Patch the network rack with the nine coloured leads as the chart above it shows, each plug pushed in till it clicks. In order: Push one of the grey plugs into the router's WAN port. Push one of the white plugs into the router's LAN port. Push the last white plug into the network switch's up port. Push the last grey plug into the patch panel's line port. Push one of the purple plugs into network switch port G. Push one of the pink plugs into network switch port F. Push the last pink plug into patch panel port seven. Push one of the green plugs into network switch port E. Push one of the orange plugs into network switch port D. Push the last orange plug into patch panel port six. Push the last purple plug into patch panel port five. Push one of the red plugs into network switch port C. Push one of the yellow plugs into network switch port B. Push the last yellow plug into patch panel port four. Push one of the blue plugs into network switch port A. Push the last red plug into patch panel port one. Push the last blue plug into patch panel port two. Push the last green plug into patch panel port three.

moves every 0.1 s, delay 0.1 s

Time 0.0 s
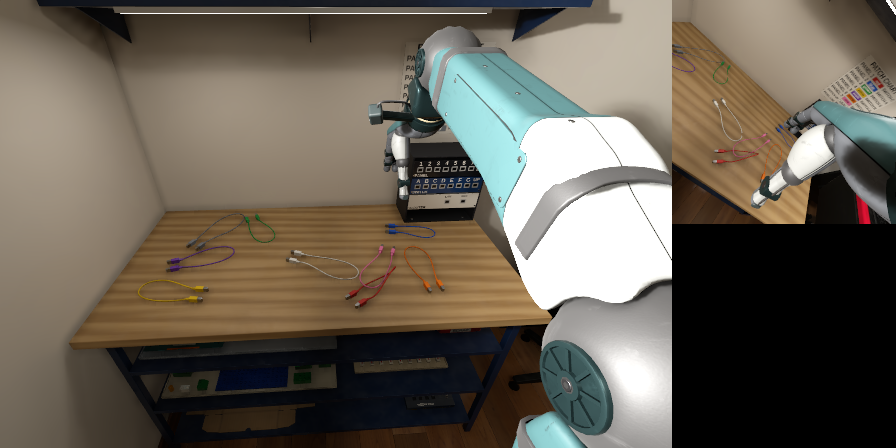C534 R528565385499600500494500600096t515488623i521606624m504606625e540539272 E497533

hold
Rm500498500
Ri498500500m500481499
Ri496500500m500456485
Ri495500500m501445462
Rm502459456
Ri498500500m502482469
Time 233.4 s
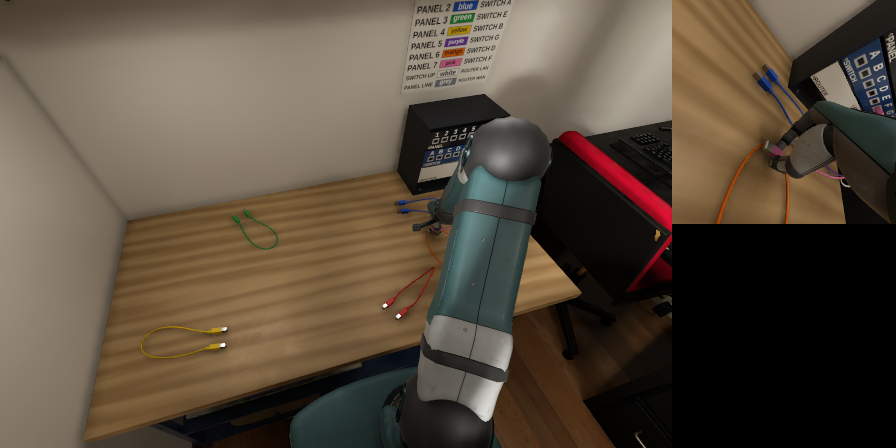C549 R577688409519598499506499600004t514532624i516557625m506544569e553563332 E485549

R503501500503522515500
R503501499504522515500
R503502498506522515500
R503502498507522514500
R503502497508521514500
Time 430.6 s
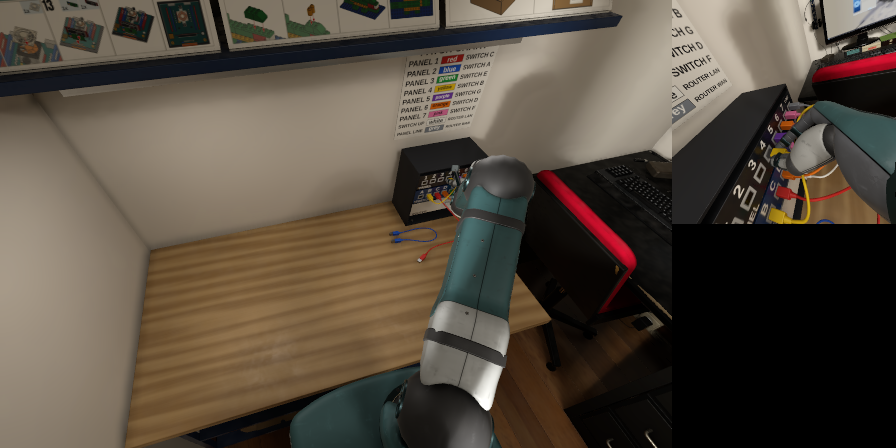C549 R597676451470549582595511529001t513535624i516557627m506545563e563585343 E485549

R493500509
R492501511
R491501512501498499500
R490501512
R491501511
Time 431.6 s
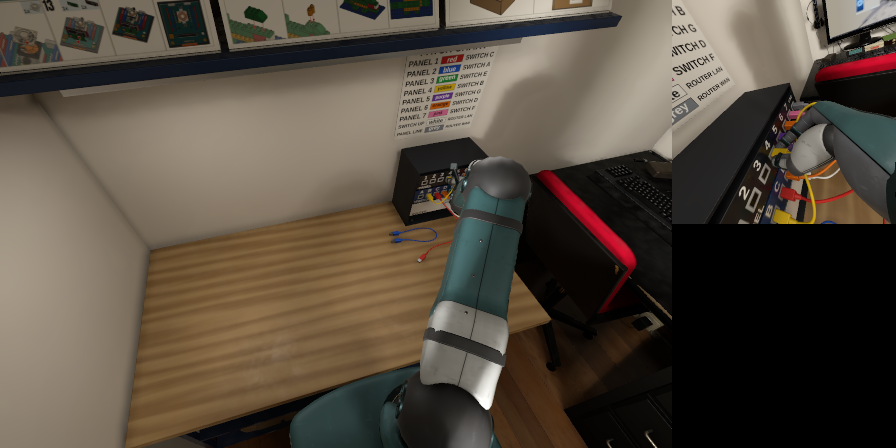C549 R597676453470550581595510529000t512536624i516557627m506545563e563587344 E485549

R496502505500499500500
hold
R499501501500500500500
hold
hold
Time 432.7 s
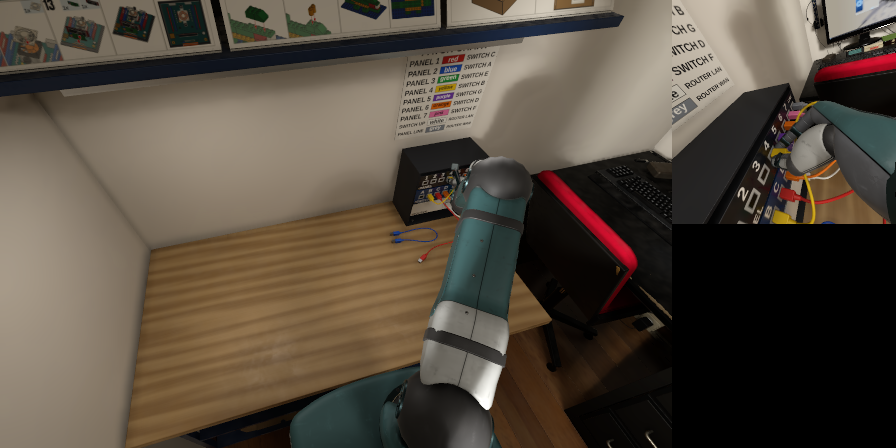C549 R598676453470550581595510529000t512535624i516557627m506545563e563586343 E485549

Rt507530487i507466483m500500501
Rt505514495i503484493m500500502
Rt504497499i500504498m500499507
Rt503492500i498512499m500499510
Rt503492500i498511499
Rt502493500i498511499m500500505
Rt500498500i498510500
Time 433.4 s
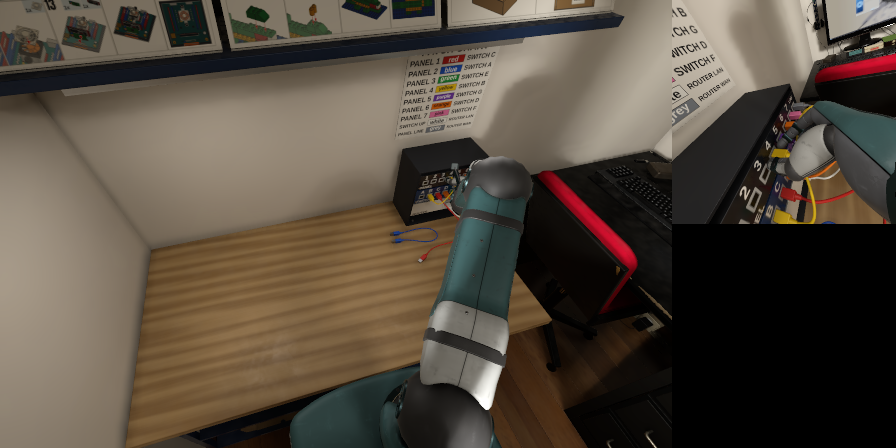C549 R598676453470550581595510529010t515527624i516562624m506544573e563586343 E485549

Ri498511501
R498498497i498512502
R494491493499500501500i498512502
R488485481496499502500i498509502
R481483467492499503500i499501501
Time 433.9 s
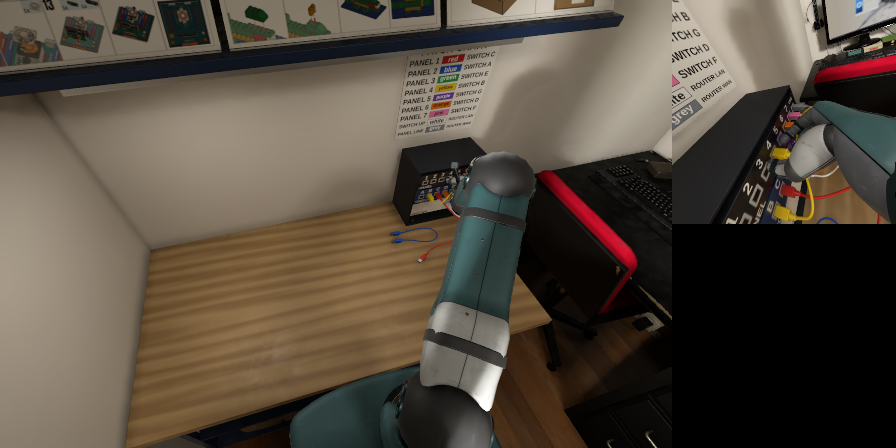C549 R595673450469550581595511529017t515527624i514573625m506544574e562583342 E485549

R477484459490499504500i501494500
R475488458489499504500i501493499
R473490458488498504500i501494499
R471492459489498504500i500497500
R471493461491497503500
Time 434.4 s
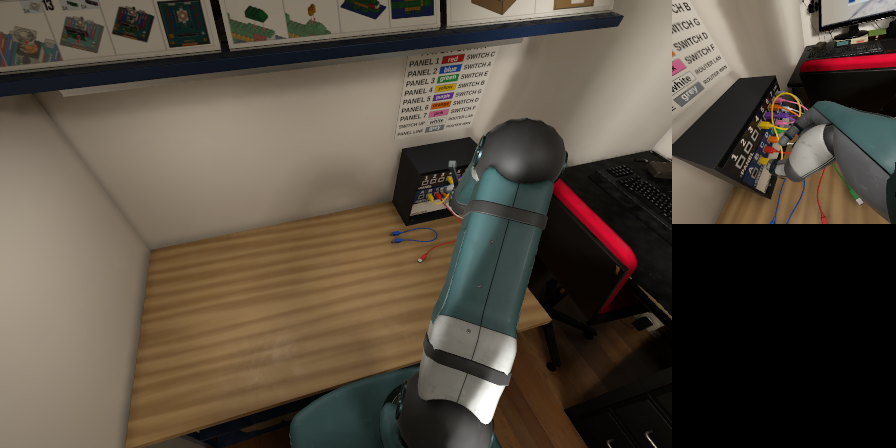C549 R583666427464562570593523528014t515527624i515568625m506543574e556562330 E485549

R471495465493497502500
R475498473496497502500
R480500481498498501500
R487500489499498500500
R493500496
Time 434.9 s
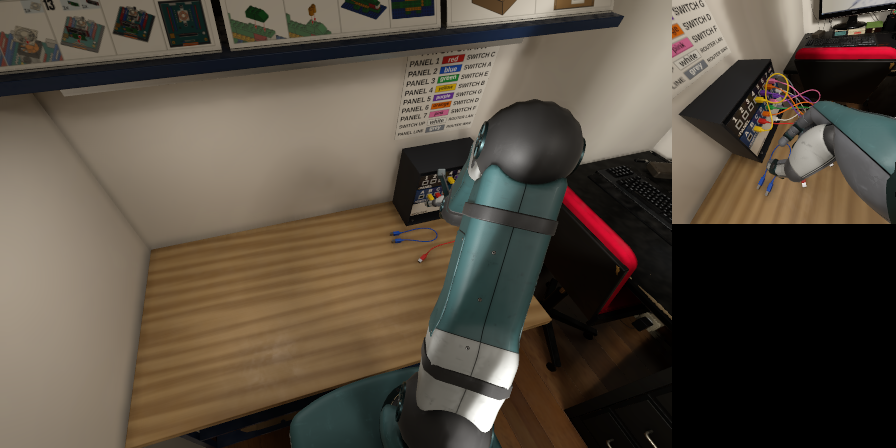C549 R571665412459566563591528530014t515527624i515567625m506543574e551552321 E485549

hold
hold
R499501501500499499500
R498506504498495496500
R496513509496489491500
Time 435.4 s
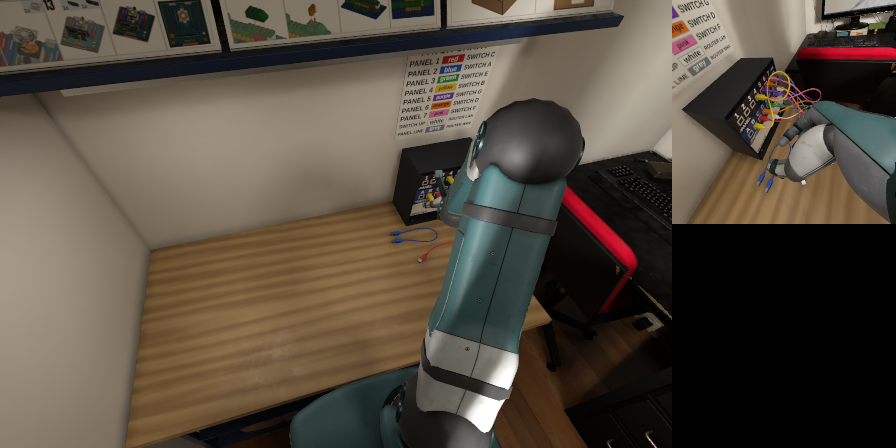C549 R569665412459567561591527532014t515527624i515567625m506543574e550551320 E485549

R494521515493482485500
R492527519491477481500
R491529518491474479500
R491529517492474479500
R491529515492474480500
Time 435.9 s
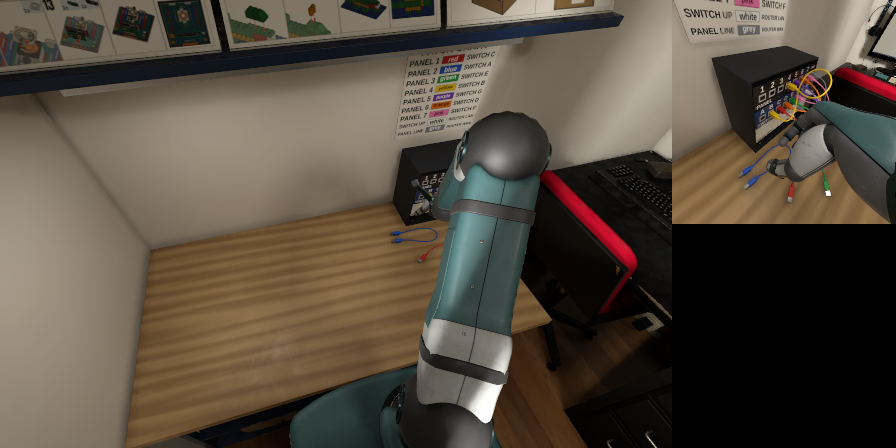C549 R566679419465587534577506564014t515527624i515567625m506543574e550560330 E485549

R491530514492473480500
R490530515493473480500
R490529515494473480500
R489530516494472480500
R488529518494472481500
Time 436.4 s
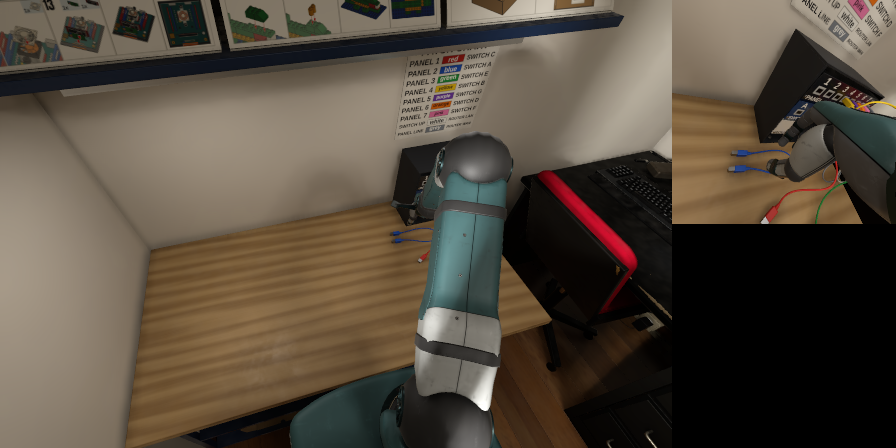C549 R562696426491599509535495594014t515527624i515567625m506543574e549574341 E485549

R487526524495475483500
R487522530496478486500
R488517527497483490500
R491512521498488493500
R494505512
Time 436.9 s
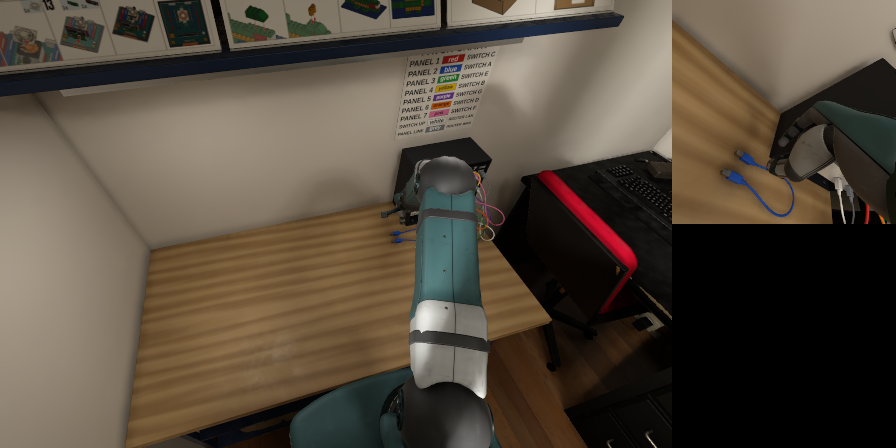C549 R556709439516599501494500600013t515527624i515567625m506543574e545591349 E485549

hold
R499500500501500500500
R500500500
R500501500
R501505499
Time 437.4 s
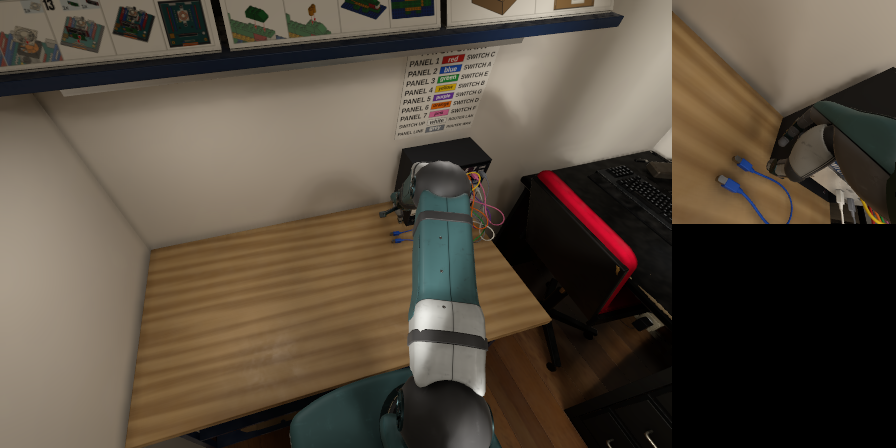C549 R556710442518598502490500600013t515527624i515567625m506543574e544595351 E485549

R501511498
R502518497
R502522496
R502523496
R502522496500500500500
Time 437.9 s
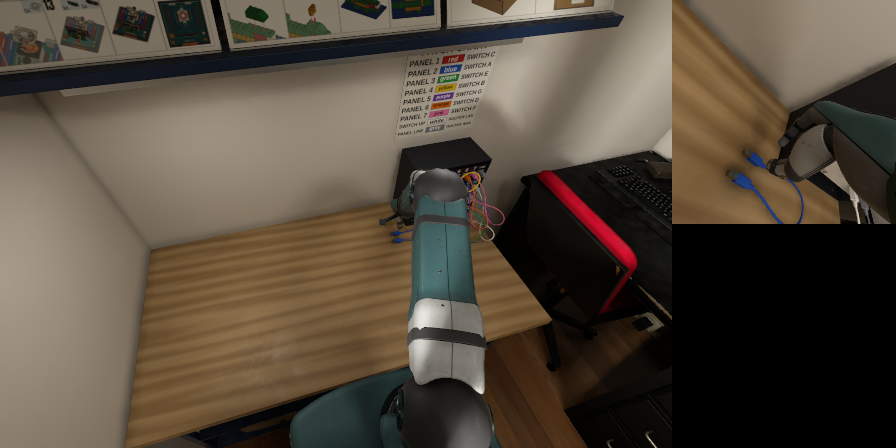C549 R556718440518598502491500600013t515527624i515567625m506543574e545600352 E485549

R502520497
R501518498
R501514498
R500509499
R500505500
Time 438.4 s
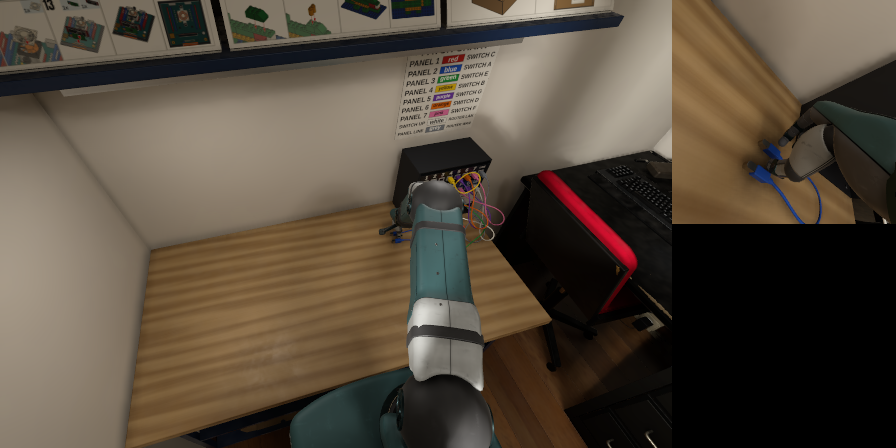C549 R557728439518598501491500600013t515527624i515567625m506543574e546607353 E485549

hold
hold
Rt500504500i500495500
hold
Rt500504500i501494500
Rt500504500i501494500
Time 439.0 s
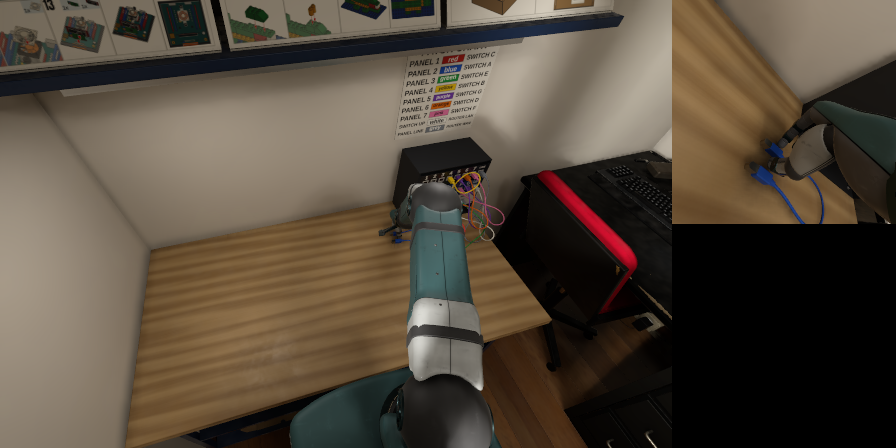C549 R557728439518598501491500600008t515530624i515563626m506543574e546609353 E485549

Ri501494500
Rt500503500i501494500
Rt500504500i501494500
Rt500501500i500497499
Rt500503499i500495498m500500498
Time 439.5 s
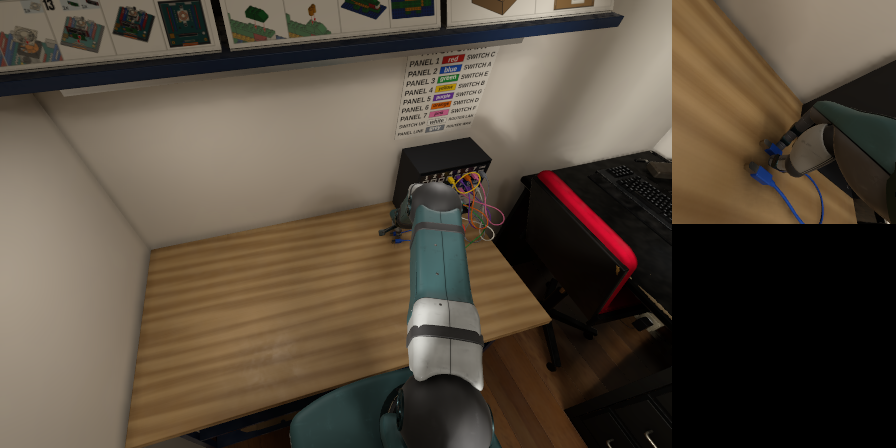C549 R557728439518598502491500600002t515533625i516557627m506543574e546609354 E485549

Rm500500497
R499500499500501501500t500506499i501494499m500500497
R494500496500506505500m500500497
R489500494500511509500
R487501493500515513500
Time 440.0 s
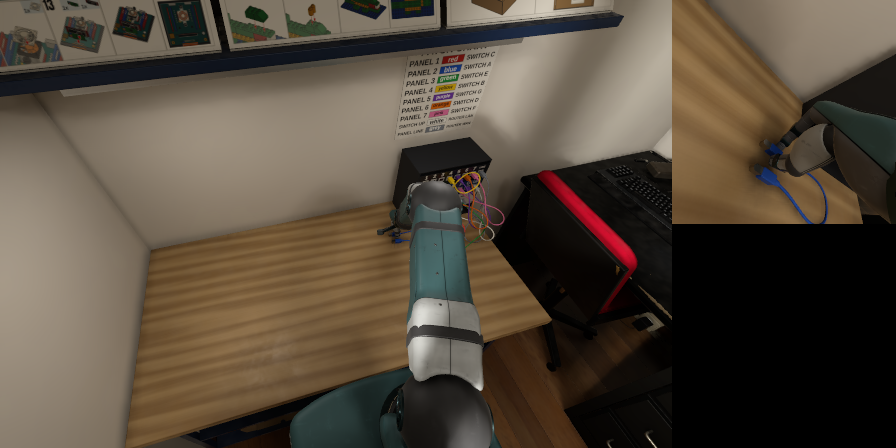C549 R555728438513599501497500600001t515533625i516557626m506544570e545608353 E485549

R488501493501519515500
R491501493502521516500t502505499m500500498
R493502493504521516500
R493502494505521516500
R494502494506521516500
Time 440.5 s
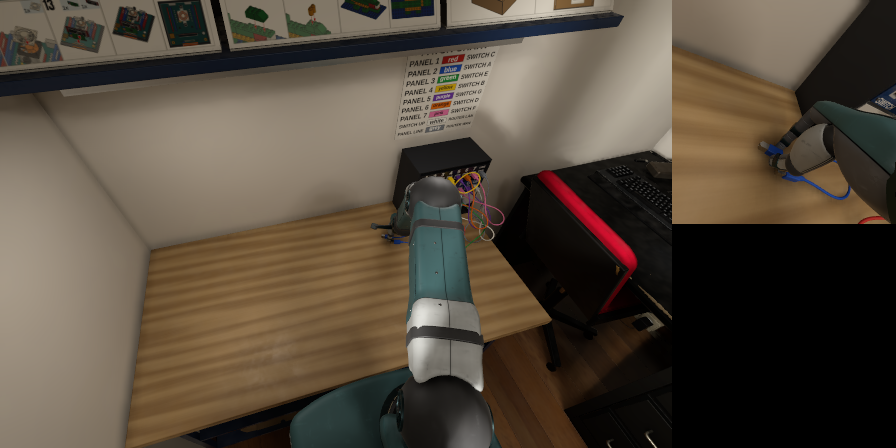C549 R549728434485599506533500594001t515534625i516557627m507544568e544605353 E485549

R494502494508520516500
R494502493510519516500
R494503493512518516500
R494504493513517516500
R493504492515515517500
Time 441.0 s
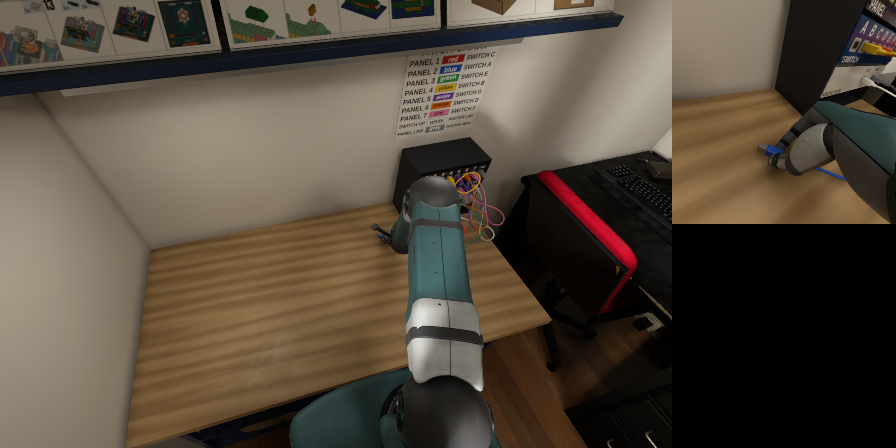C549 R545729432462587533565500576001t516534625i516557627m507544568e544605353 E485549

R493504493517514516500
R493505493518511515500
R494505494517509514500
R495504495515507512500
R496503496512504509500
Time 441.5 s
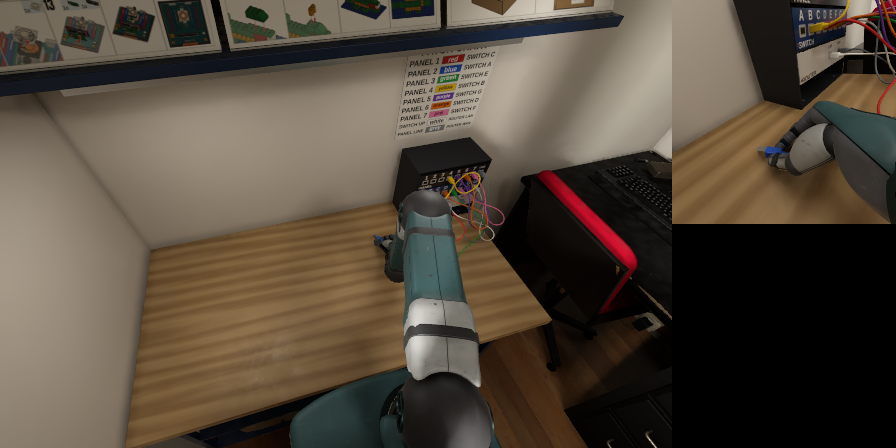C549 R541729429451559564580500560001t516534625i516557627m507544568e543614354 E485549

R498502498507502505500
hold
hold
Rt499505499i501493498
hold
